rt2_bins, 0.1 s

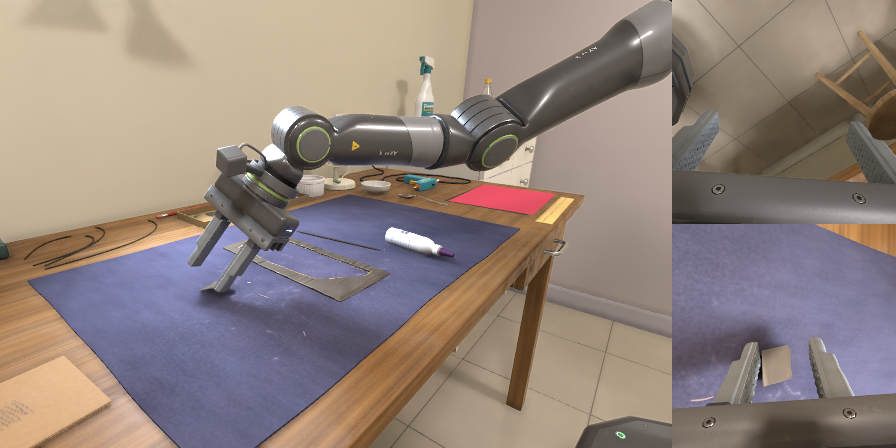R 714 -592 37, 50 -31 -81, 23 -85 47, 42. L 598 -27 84, 5 -31 -95, 81 -54 22, 110. Camera 912 -157 245, -66 -68 -30, -72 69 1

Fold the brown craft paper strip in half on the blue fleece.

0 128 130 134 128 128 128 124 128 128 128 128 128 128 0
